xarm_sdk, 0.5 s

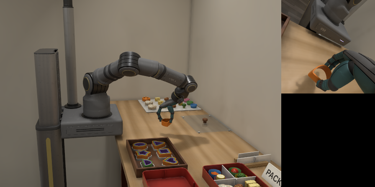R 388 -74 80, 0 0 -100, -78 62 0, 37, tips 12 13 105, 18 63 105, 4 63 105. Base. Camera 9 -1390 547, 18 95 -24, 98 -19 1
arm.set_servo_cartesian([388.1, -74.3, 80.4, -179.8, -0.1, -128.4])
arm.set_gripper_position(390)
arm.move_thumb(12.5, 13.2, 104.6)
arm.move_index(18.2, 62.8, 105.4)
arm.move_middle(3.8, 62.8, 105.1)
base.move(0.0, 0.0, 0.0)

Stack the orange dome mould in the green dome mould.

arm.set_servo_cartesian([364.6, -122.6, 109.8, -179.8, 0.1, -149.4])
arm.set_gripper_position(233)
arm.move_thumb(12.7, 19.4, 104.0)
arm.move_index(17.9, 59.0, 105.0)
arm.move_middle(4.0, 60.2, 104.3)
base.move(-0.1, 0.0, 0.0)
